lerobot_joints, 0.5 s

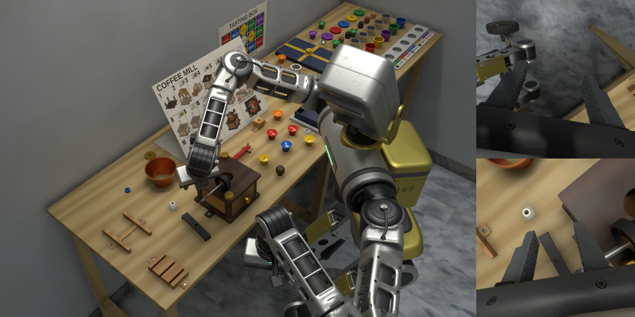R joints 111 12 -113 90 -84 94 145, 463 -98 143, 13 -43 -89, -95 -31 1, 42. L joints 83 72 -63 134 -77 106 139, 301 260 184, 0 0 -100, 97 -26 0, 63. Torso joints 320. Base. Camera 430 829 1140, -7 -71 -70, -99 10 0
{"right_j1.pos": 110.5, "right_j2.pos": 11.6, "right_j3.pos": -113.1, "right_j4.pos": 90.4, "right_j5.pos": -84.3, "right_j6.pos": 94.3, "right_j7.pos": 145.1, "right_grip.pos": 38, "left_j1.pos": 82.6, "left_j2.pos": 71.5, "left_j3.pos": -62.9, "left_j4.pos": 134.1, "left_j5.pos": -77.5, "left_j6.pos": 105.8, "left_j7.pos": 138.7, "left_grip.pos": 58, "t1.pos": 320.2, "forward.pos": 0.0, "left.pos": 0.0, "turn_left.pos": 0.0}

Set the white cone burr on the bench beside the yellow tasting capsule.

{"right_j1.pos": 97.6, "right_j2.pos": 3.5, "right_j3.pos": -117.8, "right_j4.pos": 62.6, "right_j5.pos": -87.2, "right_j6.pos": 90.5, "right_j7.pos": 141.5, "right_grip.pos": 38, "left_j1.pos": 82.6, "left_j2.pos": 71.6, "left_j3.pos": -62.9, "left_j4.pos": 134.1, "left_j5.pos": -77.4, "left_j6.pos": 105.8, "left_j7.pos": 138.7, "left_grip.pos": 58, "t1.pos": 320.3, "forward.pos": -0.2, "left.pos": 0.0, "turn_left.pos": 0.0}
